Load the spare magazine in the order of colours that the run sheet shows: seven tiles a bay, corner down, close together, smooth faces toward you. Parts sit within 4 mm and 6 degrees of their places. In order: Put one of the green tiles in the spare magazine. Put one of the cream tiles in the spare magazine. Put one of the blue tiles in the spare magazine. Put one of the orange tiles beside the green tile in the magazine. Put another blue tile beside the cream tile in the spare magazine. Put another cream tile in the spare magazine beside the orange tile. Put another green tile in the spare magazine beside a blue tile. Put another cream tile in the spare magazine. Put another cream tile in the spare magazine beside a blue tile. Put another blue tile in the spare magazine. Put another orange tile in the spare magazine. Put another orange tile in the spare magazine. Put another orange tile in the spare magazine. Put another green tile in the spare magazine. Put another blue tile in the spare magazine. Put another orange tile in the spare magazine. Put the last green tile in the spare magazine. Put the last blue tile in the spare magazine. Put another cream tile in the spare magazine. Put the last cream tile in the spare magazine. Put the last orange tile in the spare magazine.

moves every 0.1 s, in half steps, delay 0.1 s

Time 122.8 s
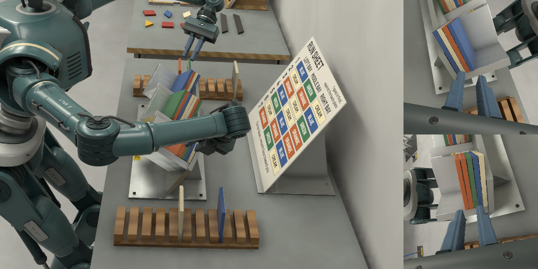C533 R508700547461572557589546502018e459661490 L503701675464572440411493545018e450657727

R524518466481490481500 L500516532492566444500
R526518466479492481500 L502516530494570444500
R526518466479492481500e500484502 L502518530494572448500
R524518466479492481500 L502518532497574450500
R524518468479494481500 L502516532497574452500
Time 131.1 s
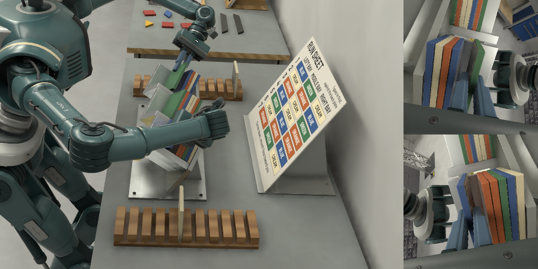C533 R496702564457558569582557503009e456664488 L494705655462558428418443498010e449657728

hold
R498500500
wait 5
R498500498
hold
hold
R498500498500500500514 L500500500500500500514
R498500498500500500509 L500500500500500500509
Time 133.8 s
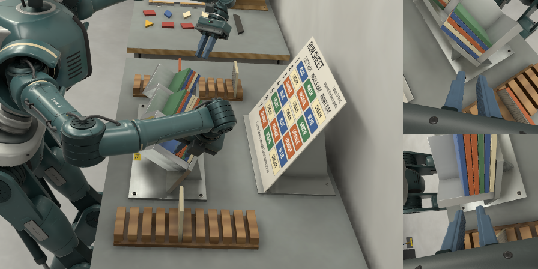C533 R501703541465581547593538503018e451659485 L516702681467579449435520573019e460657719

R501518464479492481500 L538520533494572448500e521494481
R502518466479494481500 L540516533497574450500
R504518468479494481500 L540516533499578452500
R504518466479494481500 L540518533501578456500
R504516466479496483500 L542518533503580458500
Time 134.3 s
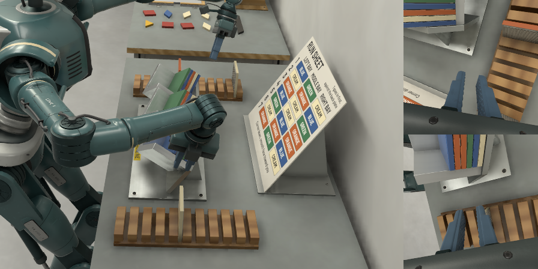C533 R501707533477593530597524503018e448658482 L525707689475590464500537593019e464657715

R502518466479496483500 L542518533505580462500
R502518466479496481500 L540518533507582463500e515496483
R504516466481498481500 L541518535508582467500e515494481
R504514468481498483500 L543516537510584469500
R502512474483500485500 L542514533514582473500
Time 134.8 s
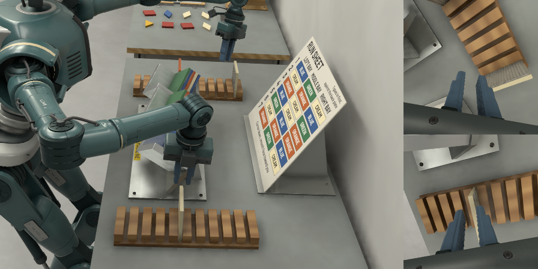C533 R502712523493599509600507503018e442658479 L537712699488598484577520560019e469657708

R501508480487500489500 L540514531514578477500
R501504486491500493500 L534512526513566483500
L526510522511552487500
L517508515509534491500
L509504507
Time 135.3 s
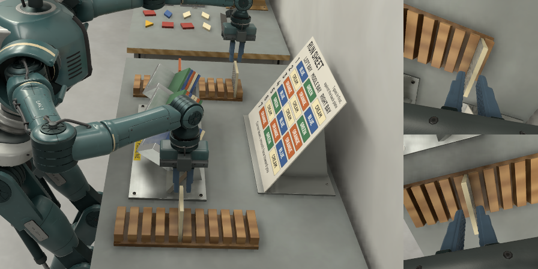C533 R503714519500600500600500503018e440658478 L545715705498600498599502510019e471658705

hold
L500498500500500500500
hold
hold
hold
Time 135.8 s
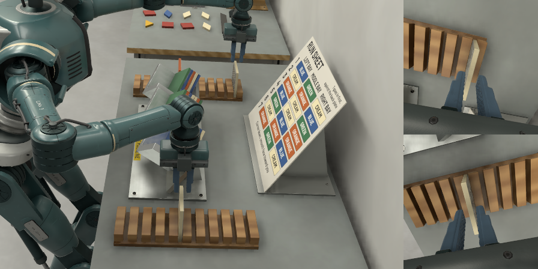C533 R503714519500600500600500503018e440658478 L546715706500600500600500503019e471658705

R499510492 L501510492
R499522486 L501520484
R499538488 L501536486
R500548496 L502546496
R500542500 L500544500
R500528500e500506502 L500528500e502506498
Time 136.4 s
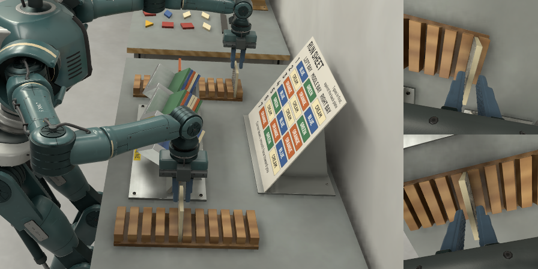C533 R503722517500600500600500503018e439661478 L547723704500600500600500503019e472663704

R500512500e500498502 L500512500
R500504500e502494502
hold
hold
hold
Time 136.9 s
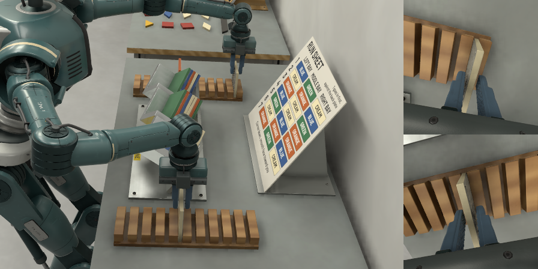C533 R502725517500600500600500503018e439660478 L547725704500600500600500503019e472663704

hold
R500500500500500500482 L500500500500500500482
hold
hold
hold
hold
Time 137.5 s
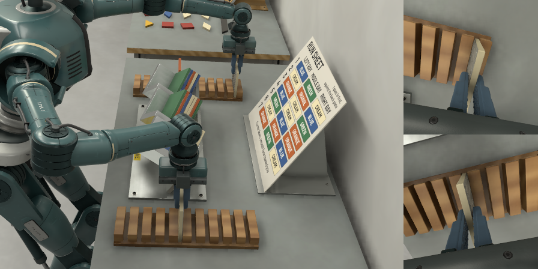C533 R502724517500600500600500503009e439660478 L546725704500600500600500503009e472663704

hold
R500494500 L502494500
R500482500 L502482500
R500468500 L502468500
R500460500 L500458498
R500444500 L500444498
R502420500 L500420500
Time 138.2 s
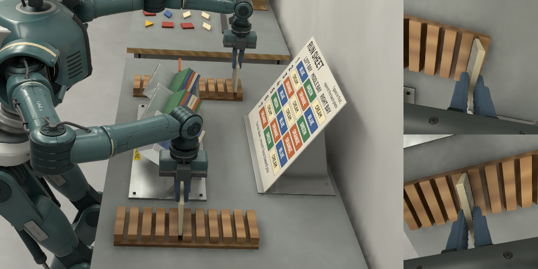C533 R503716517500600500600500503009e439659478 L547717704500600500600500503009e472659704

R500426500 L498426502
R500460500 L498460500
hold
hold
L500498500
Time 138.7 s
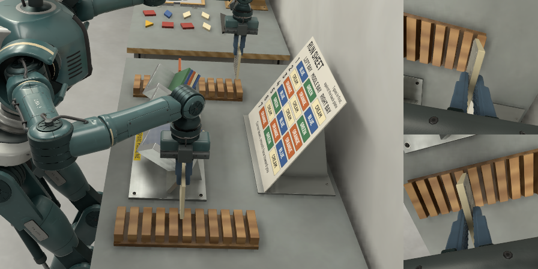C533 R503706517500600500600500503009e439657478 L547708704500600500600500503009e471655704

R498496504502500502500 L494494496498492502500
R499488510506500506500 L483490489494474506500
R499478518511500509500 L469484480493454515500
R498470526515500513500 L456476473492434523500e494486506
R498464532519502515500 L450472467492422529500e492486507
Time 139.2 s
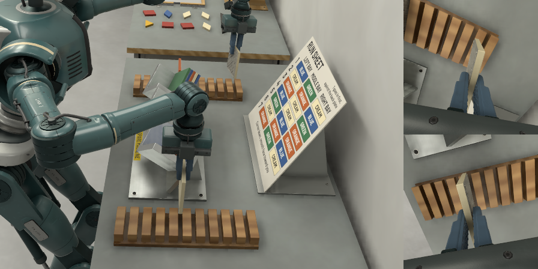C533 R502703520495600506600505503009e440656479 L542705701493600496596508527009e471654705

R498462534519502515500 L448470468494418530500e493488511
R498462534519502515500 L447472466496418534500e491494511
R498462534519502517500 L446470468499418536500e489490515
R498462532519504517500 L448470468503420538500
R498464534519504517500 L448470468507422542500
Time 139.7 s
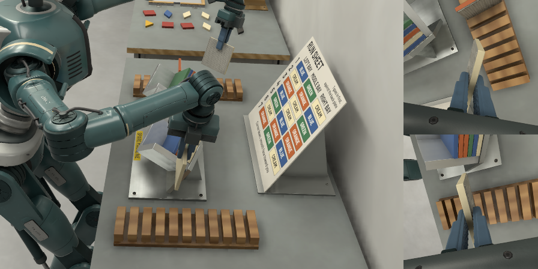C533 R502694529481595524598519503009e446654482 L528698692474594480547530583009e468651708

R498464534519506515500 L449470465509422543500
R499466536519506515500 L450470467511424545500
R497468538519506517500 L450470467513426547500
R497470542519506517500e517492513 L450470467517428549500e485490517
R499474546519508517500 L451472465520430551500e483488517
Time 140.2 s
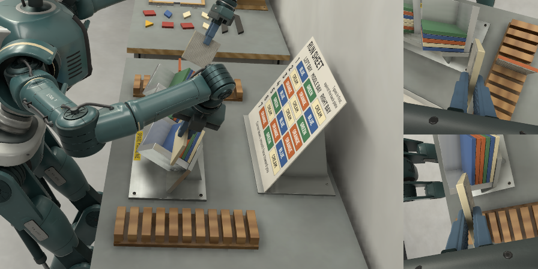C533 R502684540468585542594534503009e452653486 L514690683456582464464520591009e464650714

R498478550519508515500 L453472463520430551500
R496488550519508517500 L455476461520430553500
R492498551519508517500 L457480457520430553500
R490512551517510517500 L458490449518430555500
R484526551517510517500 L460502443518430553500e468500530
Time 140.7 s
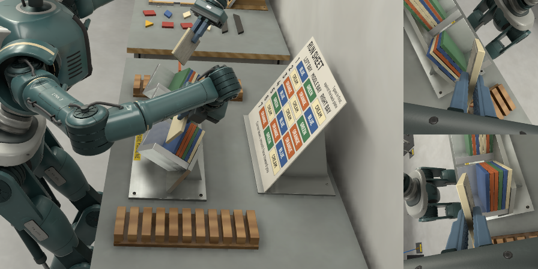C533 R500682553461571558589546502009e456655488 L502685672449568447417477551009e458650720

R481538547517508515500 L464522438515432549500e462502533
R479544540515508513500 L469542436513436541500
R480540531511508513500 L476552444508446532500
R484532525509506511500 L483548455506458524500
R491520515 L490530471503474514500
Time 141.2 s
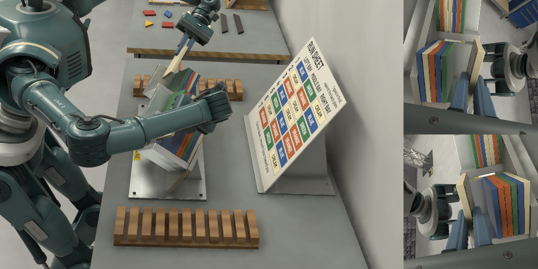C533 R496692563457559569582557502009e455661487 L494694657460559430417445502009e449653727

L497514486500488506500
hold
R500500500
hold
R498508500 L498508500
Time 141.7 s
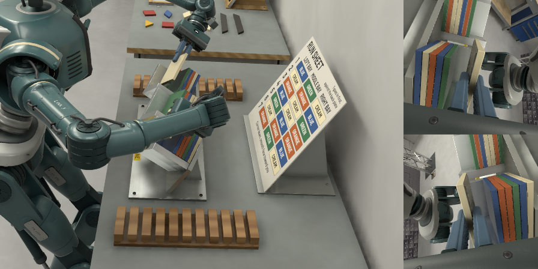C533 R495694564457558569582557502009e455662487 L494696655462558428418443497009e448653728

R494522498 L494522500
R492532499502500502500 L492534499
R492534499 L494534498
R494528498 L494528500
R494516500 L494518500
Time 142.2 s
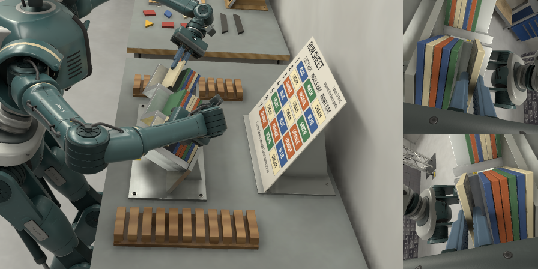C533 R494701564457557570582558503009e454664486 L493703655462558428418443498009e448655728

R494506500 L494508500
hold
R500500498
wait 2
R500500498500500500514 L498500498500500500514
R500500498500500500509 L498500498500500500509
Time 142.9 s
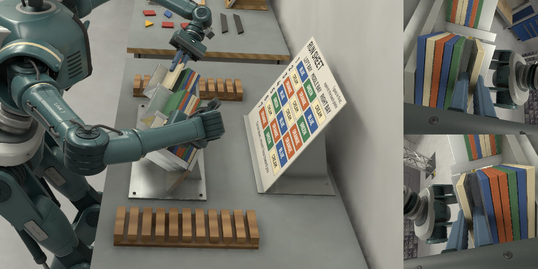C533 R493702564457557570582558503009e453665486 L492705655462558428418443498009e447656729

hold
hold
R502496496e498490498 L505492510
R505490490 L514480525
R513484481 L521470547504502498500
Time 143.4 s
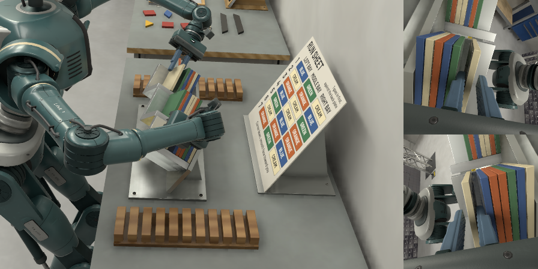C533 R493701563457557570582558503018e453663486 L492704656462558428418443498019e447656729

R518476473 L523470567509506491500
R522468468 L519484571517510485500
R520462471502502500500 L510506563525514480500e494478500
R519458481506504500500 L502522552529514478500
R519452489510508499500 L499526548531514478500
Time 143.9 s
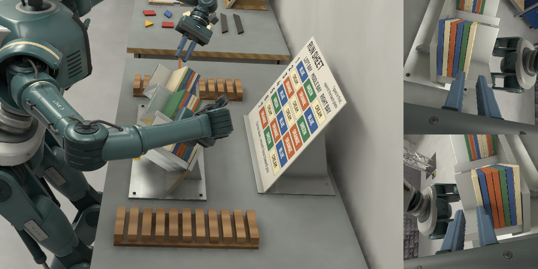C533 R498694556458557571582557503018e453662486 L497701673464572440412453497018e445651730

R518450497510508501500 L497526548531512478500
R516450499512508501500 L499528548531512478500
R516448499512508501500 L501526548531510478500
R516448499512510501500 L501526548531508478500
R516448499512508501500e498484500 L499524548532506476500
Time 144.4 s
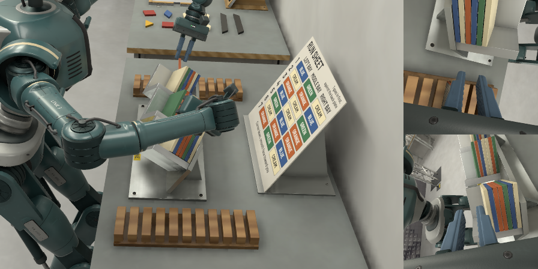C533 R502682555463550578582558503018e453660486 L497707684474589463404471497018e441650732

R514452499512508499500 L499526548532506476500
R512458499510508499500 L501522548531506478500
R510470499508506501500 L503522544529502480500
R508480499 L501518538525500484500
R502492502502500500500 L500514530519500487500e486500505
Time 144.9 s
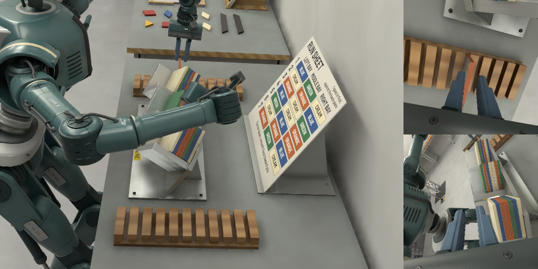C533 R506670555468542585582558502018e452658485 L497713696493599490400493497018e434651735

R500498500 L501508520513500491500e492498503
Le498496500
hold
hold
hold
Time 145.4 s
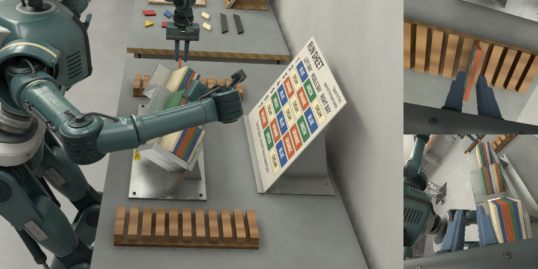C533 R506669555468541586582557503018e453658485 L497715700500600500400500496018e432651736

L497510508
L495522514
L497538512
L500546506
L500540500
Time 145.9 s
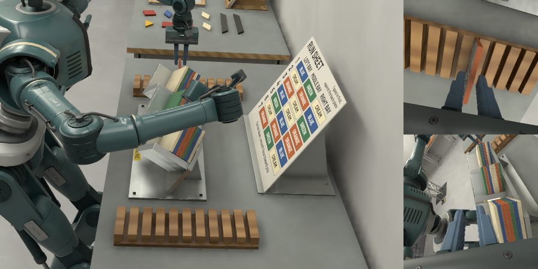C533 R506669555468541585582557503018e453658485 L497722703500600500400500496018e431653737

L500528500
hold
L500504500
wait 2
L500500500500500500482
hold
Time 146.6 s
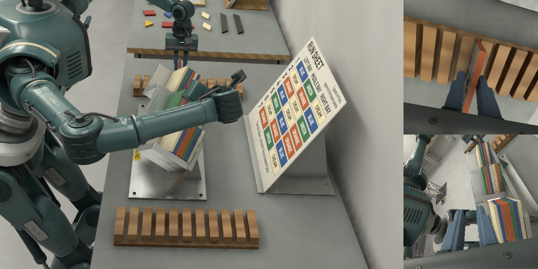C533 R506669555468541585582557503018e453658485 L497726702500600500400500496018e432654737

hold
hold
L500494500
L500482500
L500468500
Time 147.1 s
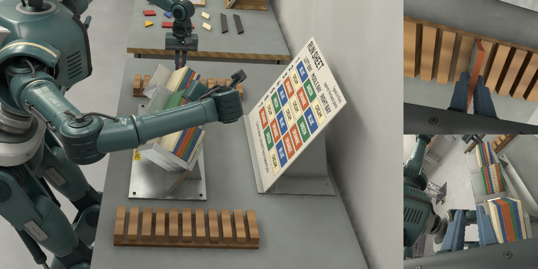C533 R506669555468541585582557503018e453658485 L497724703500600500400500497010e431654737

L500458500
L500444500
L500420500
L500426498e496478498
L500460498
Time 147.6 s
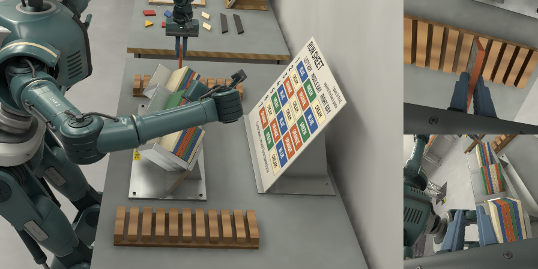C533 R506669555468541585582557503018e453658485 L497710703500600500400500496010e430652737

hold
hold
hold
L501488490494502502500
L501476480487500509500
